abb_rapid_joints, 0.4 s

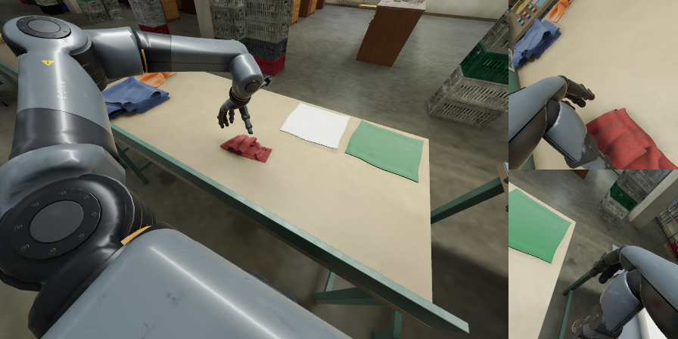R joints 108 108 -102 110 -98 62 -133, 529 -365 1000, 0 0 -100, 94 -33 0, 70, tips 17 4 123, 27 90 125, 6 90 124, -16 90 121. L joints 93 81 -97 95 -101 85 -72, 556 334 899, -3 -16 -99, -25 -95 16, 96, tips 16 13 121, 29 -106 123, 6 -107 125, -18 -107 121. Torso joints 559. Base. Head 28 52. Camera 117 35 1307, 54 29 -79, 47 -88 0
T_ROB_R: MoveAbsJ [107.7,107.8,-101.9,110.4,-98.0,62.3,-133.3], vmax, fine, tool0;
T_ROB_R: g_MoveTo 69.9;
T_ROB_R: Set_thumb [16.9,3.6,123.2];
T_ROB_R: Set_index [27.5,89.7,124.6];
T_ROB_R: Set_middle [5.6,90.1,124.2];
T_ROB_R: Set_ring [-16.5,90.3,121.2];
T_ROB_L: MoveAbsJ [93.2,81.1,-96.7,94.8,-100.8,84.9,-71.5], vmax, fine, tool0;
T_ROB_L: g_MoveTo 96.0;
T_ROB_L: Set_thumb [16.4,13.2,121.5];
T_ROB_L: Set_index [29.1,-106.0,123.5];
T_ROB_L: Set_middle [5.6,-107.0,124.8];
T_ROB_L: Set_ring [-18.0,-106.8,120.8];
Set_torso [559.0];
Set_base [0.0,0.0,0.0];
Set_head [27.9,52.0];

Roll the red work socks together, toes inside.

T_ROB_R: MoveAbsJ [107.7,107.8,-102.0,110.4,-97.9,62.2,-133.4], vmax, fine, tool0;
T_ROB_R: g_MoveTo 70.0;
T_ROB_R: Set_thumb [17.0,3.5,123.2];
T_ROB_R: Set_index [27.2,90.3,124.5];
T_ROB_R: Set_middle [5.6,90.3,124.2];
T_ROB_R: Set_ring [-16.2,90.5,121.2];
T_ROB_L: MoveAbsJ [93.7,79.8,-97.3,96.5,-103.3,86.5,-68.5], vmax, fine, tool0;
T_ROB_L: Set_thumb [16.6,13.3,121.5];
T_ROB_L: Set_index [28.7,-106.2,123.8];
T_ROB_L: Set_middle [5.6,-107.5,124.7];
T_ROB_L: Set_ring [-17.6,-106.5,120.8];
Set_head [27.8,52.0];
